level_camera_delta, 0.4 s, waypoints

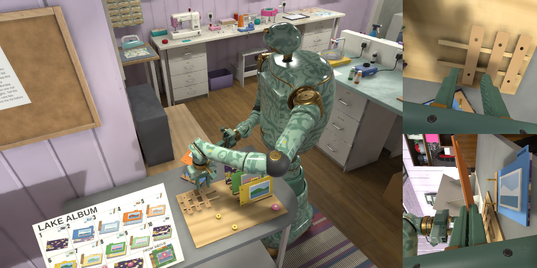R 9 838 1027, -80 7 -60, -10 97 23, 1. L -48 850 788, 0 100 1, -95 0 -32, 33. Base. Camera 936, -4 59 81, 100 7 0

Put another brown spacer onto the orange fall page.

R505522492491504478499 L500525490499495499500 B500500501
